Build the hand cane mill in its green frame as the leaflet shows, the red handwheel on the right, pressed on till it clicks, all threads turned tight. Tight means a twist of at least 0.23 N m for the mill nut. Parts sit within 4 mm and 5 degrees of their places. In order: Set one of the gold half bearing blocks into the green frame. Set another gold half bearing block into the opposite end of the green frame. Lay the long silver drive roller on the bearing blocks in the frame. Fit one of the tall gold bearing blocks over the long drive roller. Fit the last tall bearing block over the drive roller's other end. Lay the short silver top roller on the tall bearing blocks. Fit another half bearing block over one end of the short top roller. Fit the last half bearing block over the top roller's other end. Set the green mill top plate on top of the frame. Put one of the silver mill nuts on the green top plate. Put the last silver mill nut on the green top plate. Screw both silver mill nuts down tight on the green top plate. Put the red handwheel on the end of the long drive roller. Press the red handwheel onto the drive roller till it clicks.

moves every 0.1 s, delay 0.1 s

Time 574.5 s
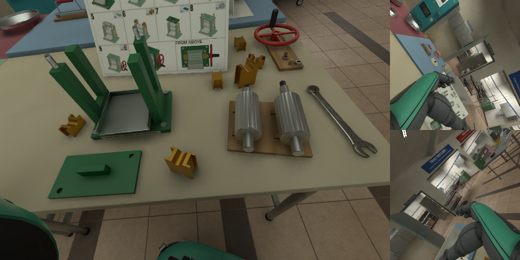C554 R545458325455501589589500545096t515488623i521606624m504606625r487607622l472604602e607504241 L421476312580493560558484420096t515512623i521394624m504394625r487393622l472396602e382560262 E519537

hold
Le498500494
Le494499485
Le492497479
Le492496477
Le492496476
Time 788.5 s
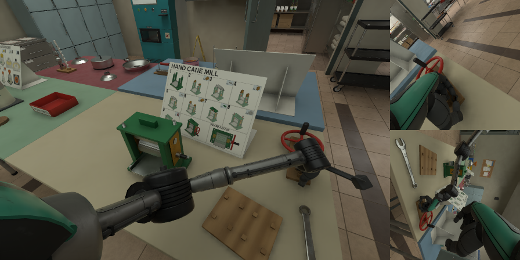C540 R613559289520558579403499525026t515519624i515576625m506543574r490540566l479539560e612536166 L583625333501600501430501429006t517468606i518440607m506456574r490460565l479461559e482582298 E526533

L500494500t500497499m500500497r500500497l501500497
L500491500i501504499m500500497r500500497
L500489500m500500497l501499498
L501486500m500500497r500500497l500500498
L500483500
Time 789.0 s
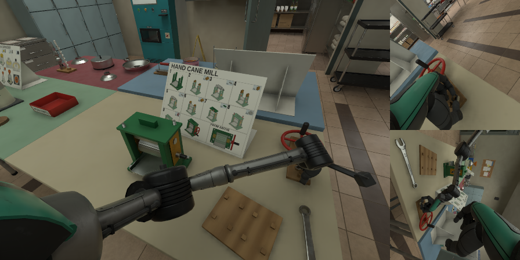C540 R613559289520558579403499525026t515519624i515576625m506543574r490540566l479539560e612536166 L583622333501600501430501429005t518468606i518440608m506456569r490460561l479460555e481581299 E526533

L500480500m500500497r500499497l500499498
L500480500
L500487500
Li500505498m500499499r500499499l500499499
L500499500
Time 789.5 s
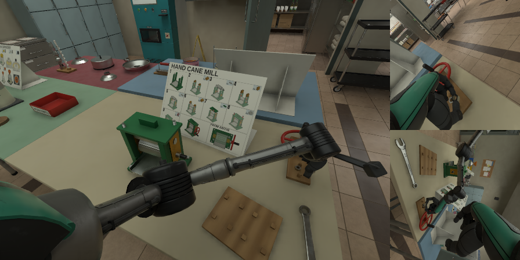C540 R613559289520558579403499525026t515519624i515576625m506543574r490540566l479539560e612536166 L583614333501600501430501429005t518468606i518440608m506456565r490459558l479459553e482579300 E526533

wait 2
Rt500499501i500501501
Rt500492502i500509502
Rt500482501i500519501
Rt500475499i500525498
Rt501477497i501521497
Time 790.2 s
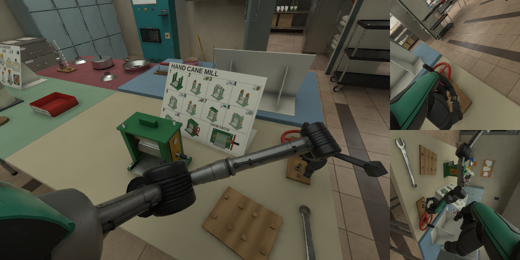C540 R613559289520558579403499525038t514511626i515585627m506543574r490540566l479539560e612536166 L583614333501600501430501429005t518468606i518440608m506455565r490458558l478459552e482579300 E526533

hold
hold
hold
Rt500499500
hold
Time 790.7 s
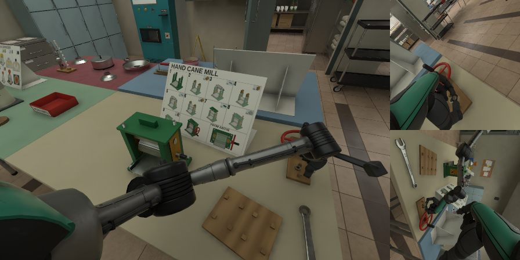C540 R613559289520558579403499525071t515488623i516604624m506543574r490540566l479539560e612536166 L583614333501600501430501429005t518468606i518440608m506455565r490458558l478459552e482579300 E526533

hold
hold
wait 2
Re500494500 Le500500501
hold
Re499491500
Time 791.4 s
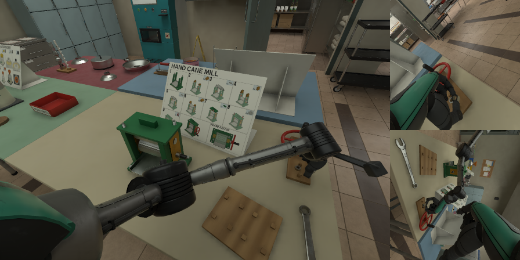C540 R613558289520558579403499525071t515488623i516604624m506543574r490540566l479539560e612536166 L583614333501600501430501429005t518468606i518440608m506455565r490458558l478459552e482579300 E526533

Re499490501
hold
Re499492500
R500499501500500500500
hold
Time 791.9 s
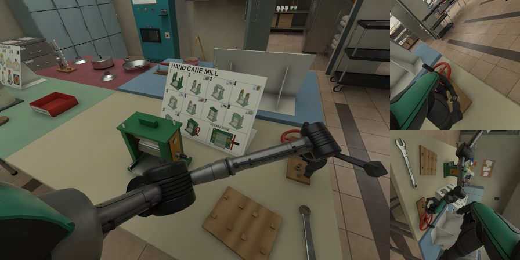C540 R613558289520558579403499525071t515488623i516604624m506543574r490540566l479539560e612532166 L583614333500600501430501429005t518468606i518440608m506455565r490458558l478459552e482579301 E526533

hold
hold
R496505505498503502500t500502501i500497501 L493500490502503498500t500495498i502507496l500500501
R492512511496506504500t500508501i500492501 L484500481505506495500t501486493i503515490m500500501r500500501l500501501
R488518518493510507500t500511501i500488501 L472500472507510493500t502477486i505523483
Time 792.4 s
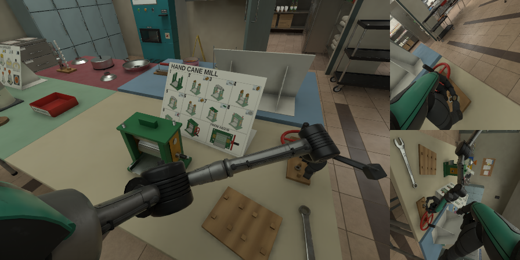C540 R612560290521560577404498528069t515489623i516603625m506543574r490540566l479539560e612531166 L582614331502600503428504430005t518468606i519440608m506455565r490458558l478459552e481580301 E526533

R487521522492512508500t499512501i499490500 L464497470508512492500t504473483i505525480m500500499r499499499
R485523524491513509500t500510498 L455494474509512491500t504472482i504526480l500499499
R485525525491513509500t500511491i500493490 L449489483508511491500i505526479m500500498e432509504
R485525525491514509500t500512484i500490484 L446485494506509493500t504472481r500499499l500499498e431499506
R485525525491514509500t500510484i501489483 L447482504505507494500
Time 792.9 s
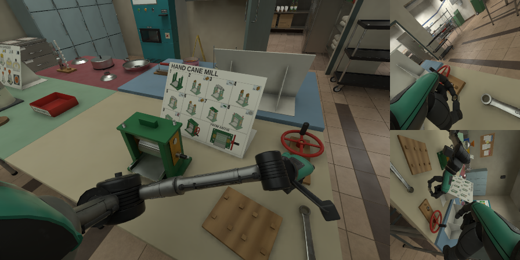C540 R606572301526574562413490548041t515508620i515585621m506543574r490540566l479539560e617537177 L562610320519597516419524447004t518467607i518440608m506455564r490457557l478458552e453590301 E526533

R486525525491514509500t501510490i501490490 L449480512504505495500
R487525525491514509500t502512496i502490497 L451478517503504496500
R487525525491514509500t500504500i500497499l500500499 L453477521502502497500
R486525526491514509500t501512496i502489495m500500498r500500498l500501498 L455476524501501497500
R486526526491514509500t500500499i500497500m500501500r500499500l500501500 L456475526500499498500
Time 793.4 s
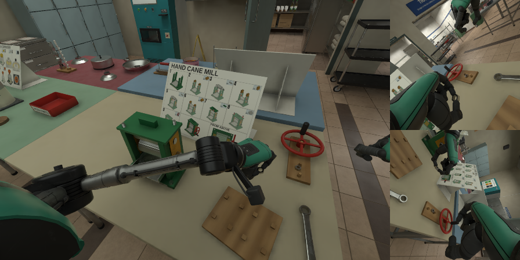C540 R599585313525587543428487569021t516522607i517572608m506543574r490540566l478539560e621546193 L538600327527594520418534454004t518467607i518440608m506455563r490457556l478458551e423582302 E526533

R487525526491514509500r500500501 L458473528499498499500
R487525525491514509500t500498501m500500501r500500501 L461472529498496499500e466463499
R487526525491514509500t501508498i502490496m500500499r500501499l501500499 L463470530498494500500
R488526525491514509500t500501501i500500499m500499500r499500500l501499500 L466467530497491501500
R488526525491513509500t500500501i500502501r500500501 L470465529495489502500
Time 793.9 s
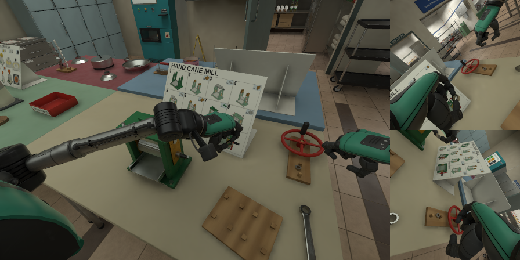C540 R591599325518595523449489585011t517528605i518564606m506544573r490541565l479540559e619555211 L518586340528594520422534448004t518467607i518440608m506455563r490457556l478458551e404565301 E526533

R488526525491513509500i499506502m500500501r500500501 L480465524493487503500
R487526525491513509500 L490467517492485505500
R488526525492514509500 L502471507492484506500
R489524524492513508500 L511476499492483507500
R491521520493511507500 L520481490492483507500
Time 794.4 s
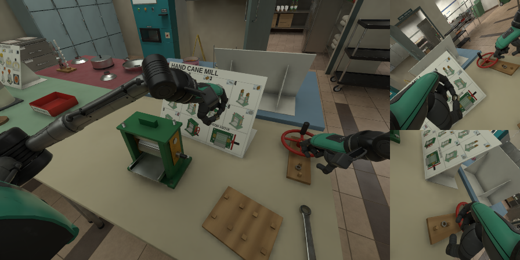C540 R585612337506600505471497596015t517526607i517569607m506544574r490540566l479539560e612562228 L511570349517597514435522427004t518467607i518440608m506455563r490457556l478458551e407560306 E526533

R493515515495508505500 L527484483492483507500
R496508508 L533488477493484507500
L535490474494484507500e563491521
R500499500500500500500 L532492475495487506500e552485515
R500499499 L524494481496490505500e538481510
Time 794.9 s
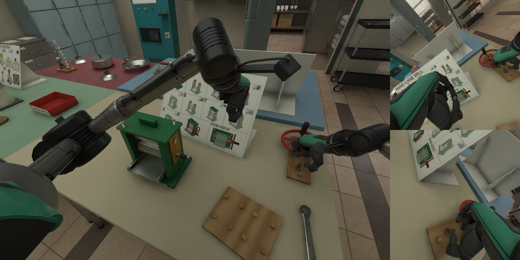C540 R582617341500600498480502598015t517526607i517569607m506544574r490540566l479539560e607565237 L525564339504600504457505410004t518467607i518440608m506455563r490457556l478458551e434560318 E526533

L513497489e520487505
L504499496499498501500
hold
hold
hold
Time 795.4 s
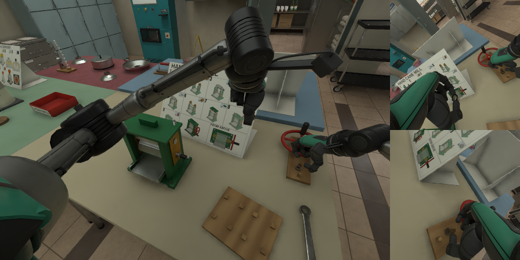C540 R582618341500600498480502598015t517526607i517569607m506544574r490540566l479539560e607565237 L530563335501600501463501407004t518467607i518440608m506455563r490457556l478458551e445555321 E526533

R501508501501498500500
R501516501502497500500
R500520501501497500500
R500515500
R500513500
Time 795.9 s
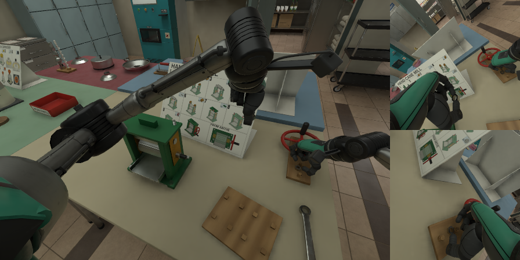C540 R582623342500600499477501597015t517526607i517569607m506544574r490540566l479539560e606567237 L530563335501600501463501407004t518467607i518440608m506455563r490457556l478458551e445555321 E526533

R500512500
R500508500
hold
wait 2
Rt500503500i500498501
Rt500505500i500495501
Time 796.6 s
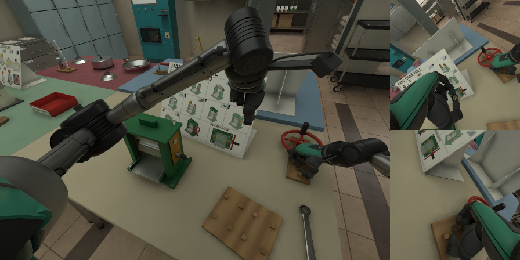C540 R582627342500600499477501597015t517526607i517569607m506544574r490540566l479539560e605569237 L530563335501600501463501407004t518467607i518440608m506455563r490457556l478458551e445555321 E526533

Ri500495500
Ri501495500
Ri501495500
Rt501501500i501495500
Rt500502500i500495500
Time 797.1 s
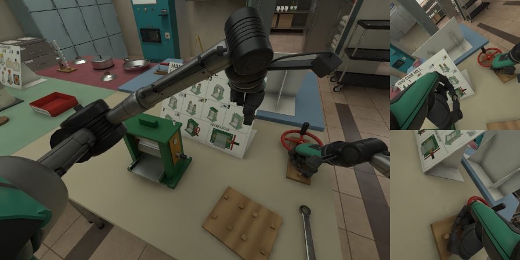C540 R582627342500600500477500597007t517531607i518562608m506544574r490540566l479539560e605569237 L530563335501600501463501407004t518467607i518440608m506455563r490457556l478458551e445555321 E526533

Rt501499499i500499499
Rt500502498i500498498m500500498r500500498l500501498
Ri500497498m500500497r500500497l500500497
Rt500504499m500500497
R500496500i501496499m500500497r500500497l501500497
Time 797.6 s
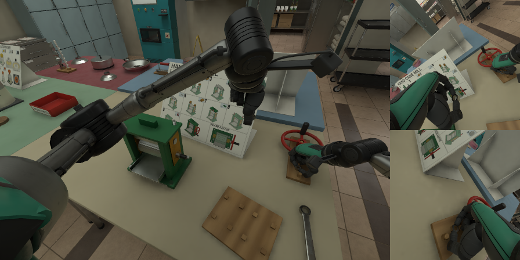C540 R582627342500600499477501597005t518532606i518560607m506544572r490540564l479539558e605569237 L530563335501600501463501407004t518467607i518440608m506455563r490457556l478458551e445555321 E526533

R500493500m500500497r500500497
R500491500t500503499m500500497l501501498
R500490500m500500497r500500497l500500498
R500486500
R500483500i500495498m500500497r500501498l500501498
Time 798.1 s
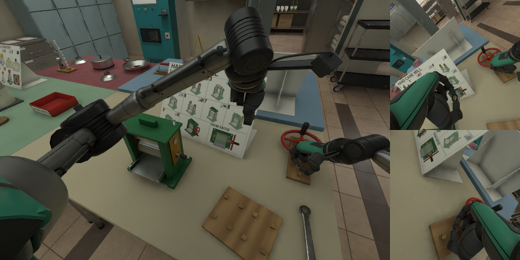C540 R582624342500600499477501597005t518532606i519560608m506544568r490540560l479539554e605568237 L530563335501600501463501407004t518467607i518440608m506455563r490457556l478458551e445555321 E526533

R499480499
R499481499e505490500
R499487499m500501499r499501499l500501499
hold
R500499500
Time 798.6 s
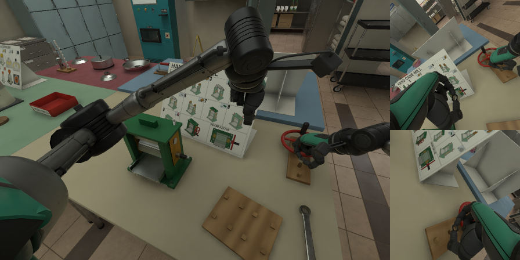C540 R582616342500600500477500597005t518532607i518560608m506544565r490541558l479541552e607564237 L530563335501600501463501407004t518467607i518440608m506455563r490457556l478458551e445555321 E526533

hold
R500499500
R499495498500498500500t500510495i502489494m500500501l500499501
R498486496500494500500t502519489i504481487
R496474494500490500500t503527482i506474480
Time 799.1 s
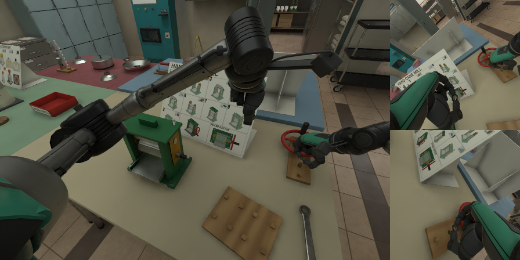C540 R582615341500600499475501597005t517532607i518560608m506545565r490542558l478541553e608564237 L530563335501600501463501407004t518467607i518440608m506455563r490457556l478458551e445555321 E526533

R494465492500486500500t504527481m500500499r500501499l500501499
R493461491500484500500t504528481i506473479m500500498r500501498
R493459490500482500500l500501498
R493457490500482500500
R493457490500482500500
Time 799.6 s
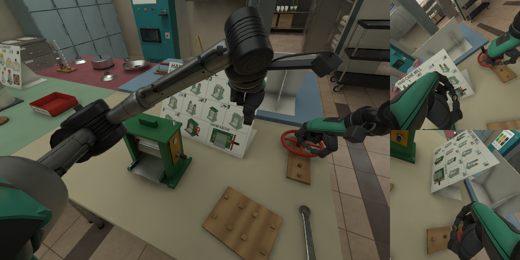C540 R579597338500600500451500587005t518533607i518560609m506545564r490542557l478542551e610559236 L530563335501600501463501407004t518467607i518440608m506455563r490457556l478458551e445555321 E526533

R493457490499482501500
R493457490499482501500
R493458490500482500500e499482509
R493460490500483500500e499481509
R494463491500485500500
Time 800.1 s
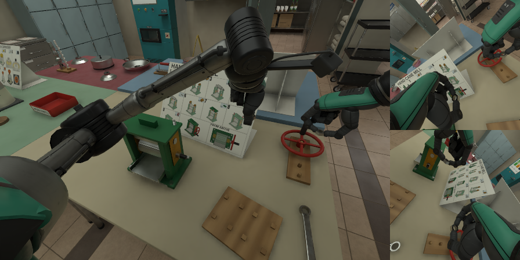C540 R576576333500600500427500568004t518533607i518560609m506545563r490542556l478542551e610552239 L530563335501600501463501407004t518467607i518440608m506455563r490457556l478458551e445555321 E526533

R495471493499488500500
R497481496499492500500
R498491498
hold
hold
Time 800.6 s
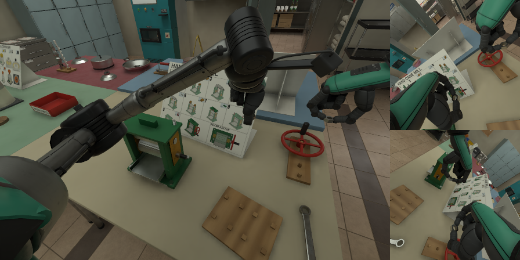C540 R574566330500600499418500557004t518533607i518560609m506545563r490542556l478542551e609546243 L530563335501600501463501407004t518467607i518440608m506455563r490457556l478458551e445555321 E526533

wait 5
R500500500 B500502504
B502507514
R499500500 B503515530
B504523545
B505530559
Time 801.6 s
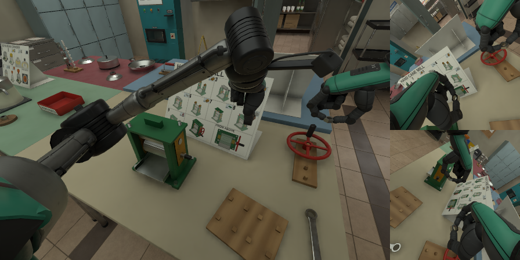C540 R574566330499600500418499557004t518533607i518560609m506545563r490542556l478542551e608546244 L529563335500600502463502407004t518467607i518440608m506455563r490457556l478458551e443555322 E526533

B506535569
B506538575
B505539577
B506538576
B505536570
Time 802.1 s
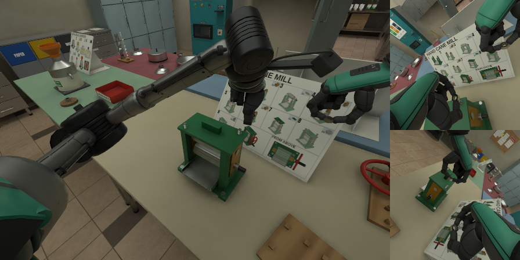C540 R574566330499600499418500557004t518533607i518560609m506545563r490542556l478542551e609546242 L530563335501600501463501407004t518467607i518440608m506455563r490457556l478458551e444555321 E526533

B505531560
B504524548
B504516533
B502508516
hold
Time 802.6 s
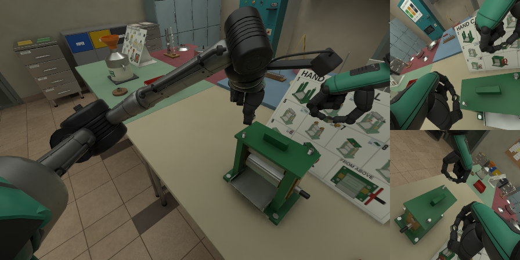C540 R574566330500600499418501557004t518533607i518560609m506545563r490542556l478542551e610546242 L530563335501600501463501407004t518467607i518440608m506455563r490457556l478458551e445555321 E526533

L503499498
hold
Rt502527480i506472477m500501499r500501499
R498500501
hold
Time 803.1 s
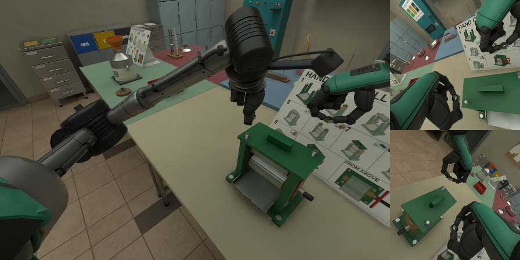C540 R574566330500600499418500557005t518533607i518560609m506545563r490543556l478542551e609546243 L530563335501600501463501407004t518467607i518440608m506455563r490457556l478458551e445555321 E526533

hold
hold
hold
hold
R498501498500496500500 L500510500e494499500
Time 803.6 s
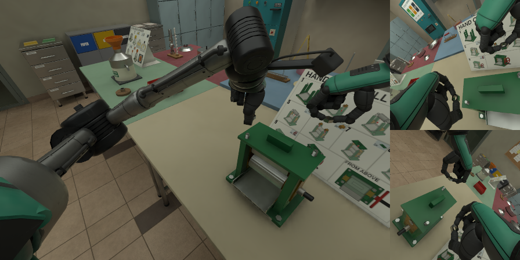C540 R574566330500600499418500557005t516534607i519560609m506546563r490543556l478542551e609546243 L530563335501600501463501407004t518467607i518440608m506455563r490457556l478458551e445555321 E526533

R497503495500492500500 L501520501e490498500
R495506493500487500500 L501526501e489502499
R494507492500485500500 L501523501
R493507491500483500500 L500514500499500500500
R493507490500483500500
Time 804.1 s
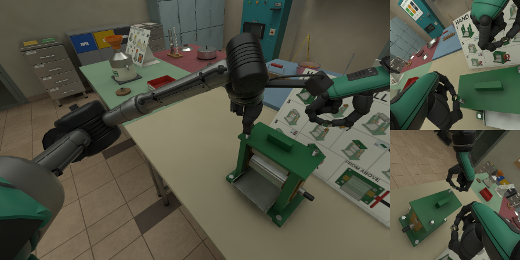C540 R572568328500600499410500544005t516534607i519560609m506546563r490543556l478542551e608547244 L530571336500600501463501407004t518467607i518440608m506455563r490457556l478458551e441555321 E526533

R493507490500482499500t505526481i506472476
R494507490500482499500
R493507490499482500500 L500500500
R493508490499482500500
R493508490500483500500 Lt503473479m500499499r500500499
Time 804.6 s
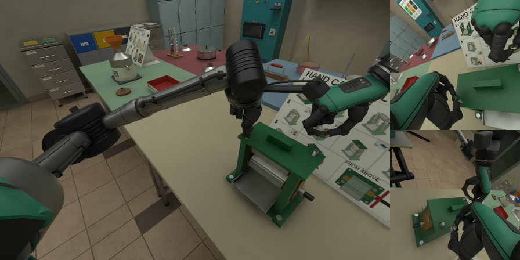C540 R569571323500600499401500514005t517533607i519560609m506546563r490543556l478542551e606549246 L530573336500600500463501407004t518467607i518440608m506455563r490457556l478458551e441556321 E526533

R494507491500484500500
R495505492500487500500
R496504494500490499500
R498502496500494499500
R499501499
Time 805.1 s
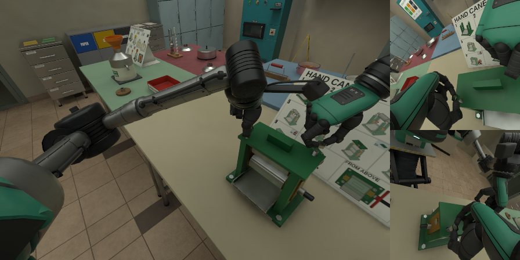C540 R566575319500600500401500489005t517533607i519560609m506546563r490543556l478542551e604551248 L530573336500600500463500407005t518467607i518440608m506454563r490457556l478458551e441556321 E526533

hold
hold
hold
R500504500499500501500 L499504500
R499508501e500499500 L498508500
R499509501499500501500e500501500 L499510500
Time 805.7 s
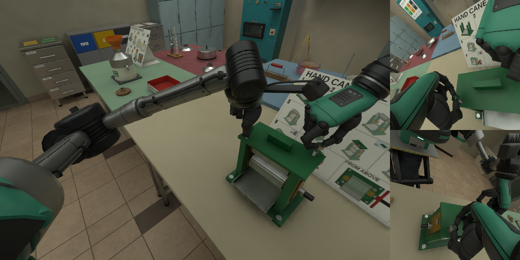C540 R566575319501600499401500487005t517533607i519560609m506546563r490543556l478542551e604551249 L530573336500600500463501407005t518467607i518440608m506454563r490457556l478458551e441556321 E526533

R500507501 L499507500
R500507500 L500507500501500500500
R500506500 L500506500t502475483i506527479
R500504499 L500505499t502477486
hold
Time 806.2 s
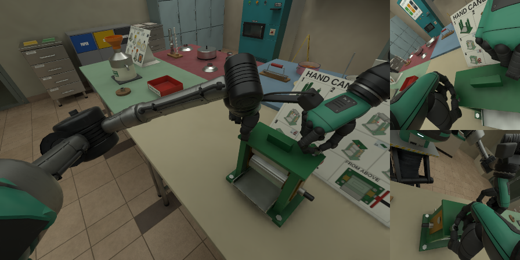C540 R566579319500600498401499487005t517533607i519560609m506546563r490543556l478542551e604552248 L530577336500600501463501407002t517463603i518439608m506454563r490457556l478458551e440558320 E526533

hold
hold
Lt503488495i503516491
Lt501500500i500501500
Lt500501500i500499500
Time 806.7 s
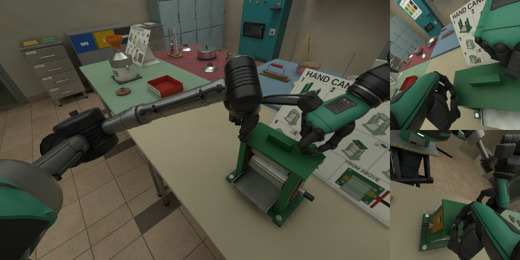C540 R566580319499600498401499487005t518533607i518560609m506546563r490543556l478542551e604552248 L530578336500600501463501407002t515464604i518439608m506454563r490457556l478458551e440558320 E526533

L499499500t499501499i500499500
Lt499502499i500499500
Lt499502499i500498499
Lt501506501i500495499m500501504r500502504l501501503
Lt502507502m500501506r500501503l500501503
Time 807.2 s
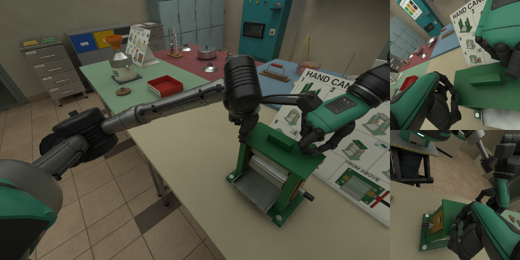C540 R566580319500600498401499487005t518533607i518560609m506546563r490543556l478542551e604552248 L530578336500600501463501407007t515467604i518436609m506454563r490457556l478458551e439558320 E526533

L500500499t502504502i499498500r500502507l501502506
Lm500500506r500500504l500501504
Lm500500505r500500504l500500503
Lm500501505r500500502l500500502
Lr500500502
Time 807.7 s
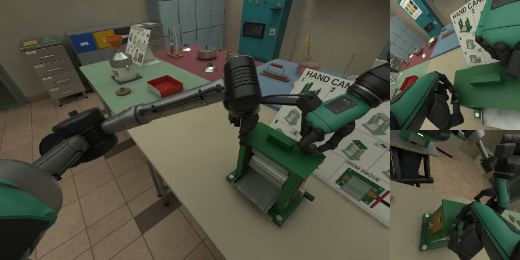C540 R566580319500600498401499487005t518533607i518560609m506546563r490543556l478542551e604552248 L530578336500600501463501407013t517472606i517433608m506456571r490459563l478460557e439558320 E526533

hold
Lr500501501l501500501
Lr500501501
L501499500
L502500499r500500501l500501501
L502500499r500500501
hold
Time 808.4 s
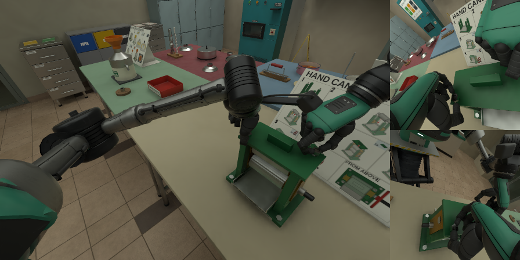C540 R566580319500600498401499487005t518533607i518560609m506546563r490543556l478542551e604552248 L530578336500600501463501407013t517472606i517433608m506457574r490460565l479461559e440558320 E526533

hold
Lt501495500i501505500
hold
Li501505500
Li500505500
Li500500499
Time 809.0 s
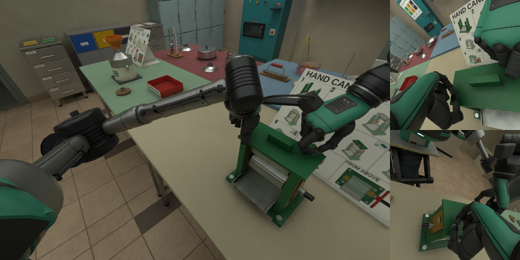C540 R566580319500600498401499487005t518533607i518560609m506546563r490543556l478542551e604552248 L530578335500600501463501407006t518468606i518437608m506457574r490460566l478461559e440558320 E526533

Lt500499498i501505497
Rt503527482 Lt501488493i503515491m500500498r500500497l501499498
Lt503478486i505523484m500500497
Lt503476485i506525482m500500497r500500497l501499497
Lt503474484i506527481m500500497r500500497l501500497
Lm500500497r500500497
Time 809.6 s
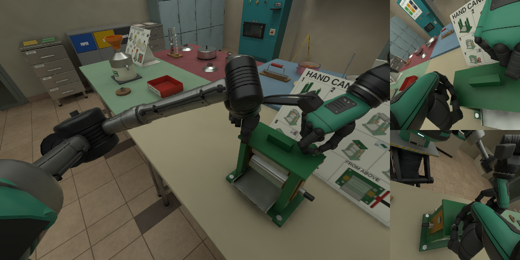C540 R566580319500600498401499487005t517533607i518560609m506546563r490543556l478542551e604552248 L530578336500600501463501407004t518467605i518439608m506457571r490460563l479460557e440558320 E526533

Li506527480m500500497r500500497l500500498
Lt503475483i506528479m500500497r500500497l500500498
R500501500500501500500 L501500500500502500500
R501501500500507500500 L501500500500508500500m500500497r500499497l500499498
R501501500500516500500 L501500500500516500500
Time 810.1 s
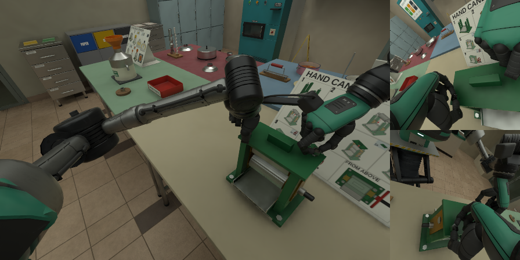C540 R566580319500600498401499488005t517533607i518560609m506546563r490543556l478542551e604552248 L530578336500600501462501408003t518466606i518438609m506456567r490460559l479460554e440558320 E526533

R502501500500527500500 L501500500500527500500
R502501500500536500500 L502500500500536500500m500499498r500499499l500499499
R503501499500543500500e520502466 L502500500500543500500
R503500499500547499500 L502500500499546500500
R503500498500549499500 L503500500500548500500m500499499r499499499l500499499
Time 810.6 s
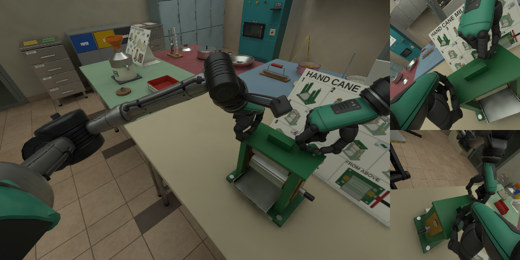C540 R566580319500600498406500534005t517533607i518560608m506546563r490543556l478542551e611555238 L530578336500600501423501436004t519465606i518438609m506456564r490458557l478459552e431558318 E526533

R503500498500550500500 L503500500500549499500
R503500498500549500500 L503500499500549499500
R503501497500549500500 L503500499500549500500
R502501497500549500500 L503500499501549500500
R502501497500549500500 L503500498501549500500
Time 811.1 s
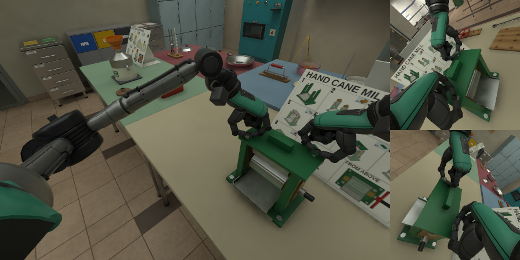C540 R567580319500600498463502593005t517533607i518560608m506546563r490543556l478542551e617553226 L531578336501600501401501514004t519466606i518438609m506455563r490458556l478458551e432558318 E526533

R502501497500549500500 L503500498500549501500
R502500497500546499500e491497523 L503500497500546501500
R502500498500531499500 L502500497500530501500
R502500498500514500500 L502500497501513501500
L501500498501503501500
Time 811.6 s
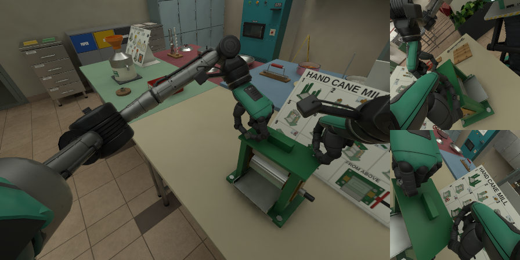C540 R567580318500600498536501593005t517533607i519560608m506546563r490543556l478542551e614552232 L532578336502600500437501577004t519466606i518439609m506455563r490458556l478458551e449556321 E526533

hold
hold
R502500499500503500500t501515492i503483490 L501500498500503501500t500486492i503516490
Rt499500500i500499500 Lt499500500i500501500
R502500499500493500500t500499500i500501500 L501500498500493501500t500501500i500499500e493499500
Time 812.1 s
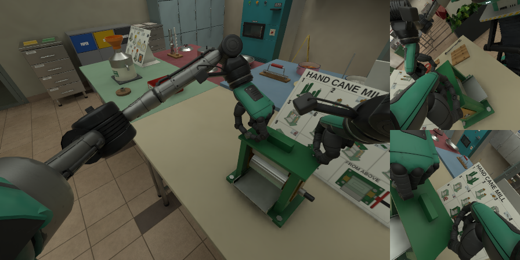C540 R567580318500600499540501592005t518533607i518560608m506546563r490543556l478542551e614552233 L532578336502600501440500580004t519466606i518439609m506455563r490458556l478458551e450556321 E526533

R502500499500478500500t500498500i500502500 L501500499500477501500t500501500i500497500
R501500499500461500500t500498500i500503500 L500500499500460501500t500502500i500497500
R500500500500450501500t500497500i500503500 L499500499500449501500t500503501i500497500
R499499501500444501500t499496500i499505499m500499504r500498504l501499503 L498500499500443501500t500505500i500496499m500501504r500500503l501502502
R499498502501443502500t500497499i499504499m500499506 L497500499500441500500t499505500i499497499m500502507r500501504l500501502
